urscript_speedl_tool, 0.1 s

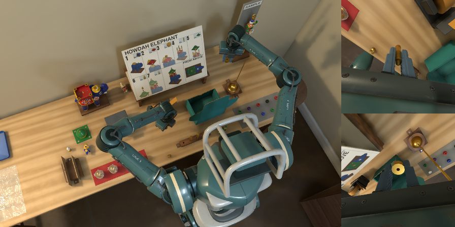R 313 1291 818, -1 100 -1, 100 1 -8, 25. L 5 1406 499, 0 100 0, 61 0 79, 12. Base. Camera 2325, 2 93 37, 100 -2 0

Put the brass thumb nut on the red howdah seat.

speedl(in_tool([-0.101, -0.052, -0.001, -0.01, -0.03, -0.41]), a=5) # right
rq_move(217) # right
speedl(in_tool([0.000, 0.000, 0.000, 0.00, 0.00, 0.00]), a=5) # left
rq_move(241) # left
set_base([0.000, 0.000, 0.00])
